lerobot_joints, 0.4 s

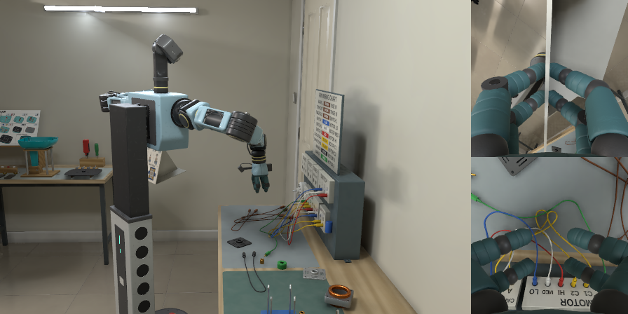R joints 25 88 -50 131 -112 72 165, 339 -335 194, 6 -4 -100, 49 87 0, 31, tips 19 -23 109, 19 24 109, -19 24 109, -19 -24 109. L joints 93 111 -85 113 -87 112 2, 247 519 360, -25 0 -97, 97 0 -25, 0, tips 19 4 129, 19 -9 129, -19 -9 130, -19 3 129. Torso joints 845. Base. Camera -770 -1655 713, 58 79 -21, 81 -59 1
{"right_j1.pos": 25.3, "right_j2.pos": 88.2, "right_j3.pos": -50.0, "right_j4.pos": 130.6, "right_j5.pos": -112.3, "right_j6.pos": 71.5, "right_j7.pos": 165.4, "right_grip.pos": 28, "right_thumb_x.pos": 18.6, "right_thumb_y.pos": -23.5, "right_thumb_z.pos": 109.2, "right_index_x.pos": 18.6, "right_index_y.pos": 24.1, "right_index_z.pos": 109.4, "right_middle_x.pos": -18.6, "right_middle_y.pos": 23.5, "right_middle_z.pos": 109.5, "right_ring_x.pos": -18.6, "right_ring_y.pos": -24.1, "right_ring_z.pos": 109.0, "left_j1.pos": 93.0, "left_j2.pos": 110.8, "left_j3.pos": -84.8, "left_j4.pos": 113.0, "left_j5.pos": -87.1, "left_j6.pos": 112.3, "left_j7.pos": 2.3, "left_grip.pos": 0, "left_thumb_x.pos": 18.6, "left_thumb_y.pos": 4.0, "left_thumb_z.pos": 129.0, "left_index_x.pos": 18.6, "left_index_y.pos": -8.6, "left_index_z.pos": 129.1, "left_middle_x.pos": -18.6, "left_middle_y.pos": -9.4, "left_middle_z.pos": 129.7, "left_ring_x.pos": -18.6, "left_ring_y.pos": 2.7, "left_ring_z.pos": 129.5, "t1.pos": 844.7, "forward.pos": 0.0, "left.pos": 0.0, "turn_left.pos": 0.0}

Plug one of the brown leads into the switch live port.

{"right_j1.pos": 25.5, "right_j2.pos": 87.4, "right_j3.pos": -49.8, "right_j4.pos": 130.6, "right_j5.pos": -112.7, "right_j6.pos": 72.6, "right_j7.pos": 165.9, "right_grip.pos": 28, "right_thumb_x.pos": 18.6, "right_thumb_y.pos": -22.8, "right_thumb_z.pos": 109.1, "right_index_x.pos": 18.6, "right_index_y.pos": 24.2, "right_index_z.pos": 109.3, "right_middle_x.pos": -18.6, "right_middle_y.pos": 22.9, "right_middle_z.pos": 109.2, "right_ring_x.pos": -18.6, "right_ring_y.pos": -24.2, "right_ring_z.pos": 108.9, "left_j1.pos": 92.8, "left_j2.pos": 110.4, "left_j3.pos": -85.0, "left_j4.pos": 112.1, "left_j5.pos": -87.4, "left_j6.pos": 112.1, "left_j7.pos": 1.6, "left_grip.pos": 0, "left_thumb_x.pos": 19.0, "left_thumb_y.pos": -14.1, "left_thumb_z.pos": 118.0, "left_index_x.pos": 18.6, "left_index_y.pos": 23.9, "left_index_z.pos": 104.6, "left_middle_x.pos": -18.6, "left_middle_y.pos": 28.6, "left_middle_z.pos": 98.6, "left_ring_x.pos": -17.6, "left_ring_y.pos": -31.3, "left_ring_z.pos": 102.4, "t1.pos": 844.7, "forward.pos": 32.2, "left.pos": 41.5, "turn_left.pos": 0.2}
